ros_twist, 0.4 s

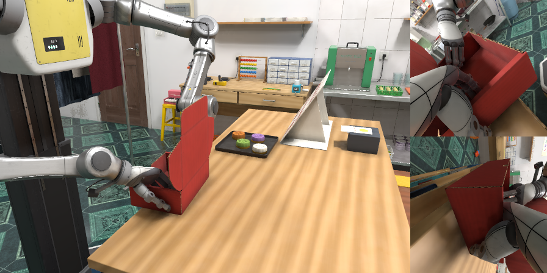R 533 -109 876, 73 3 -68, -8 100 -4, 5, tips 17 41 134, 24 63 134, 6 63 134, -12 61 131. L 511 96 870, 9 1 -100, 6 100 1, 65, tips 12 -10 134, 25 -91 135, 6 -91 135, -12 -92 131. Base. Camera 944 -759 1366, -39 85 -35, 91 41 -1

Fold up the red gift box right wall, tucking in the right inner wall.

right_twist: {linear: {x: 0.000, y: 0.003, z: 0.002}, angular: {x: 0.00, y: 0.00, z: 0.00}}
right_gripper: {position: 0.000}
right_thumb: {thumb_x: 0.006, thumb_y: 0.043, thumb_z: -0.028}
right_index: {index_x: -0.004, index_y: -0.024, index_z: -0.011}
right_middle: {middle_x: 0.000, middle_y: -0.014, middle_z: -0.007}
right_ring: {ring_x: 0.002, ring_y: -0.006, ring_z: -0.004}
left_twist: {linear: {x: -0.046, y: -0.053, z: 0.162}, angular: {x: 0.07, y: -0.02, z: 0.51}}
left_gripper: {position: 0.056}
left_thumb: {thumb_x: 0.000, thumb_y: 0.000, thumb_z: 0.000}
left_index: {index_x: -0.004, index_y: -0.001, index_z: 0.000}
left_middle: {middle_x: 0.000, middle_y: 0.000, middle_z: 0.000}
left_ring: {ring_x: 0.000, ring_y: 0.000, ring_z: 0.000}
cmd_vel: {linear: {x: 0.000, y: 0.000}, angular: {z: 0.000}}
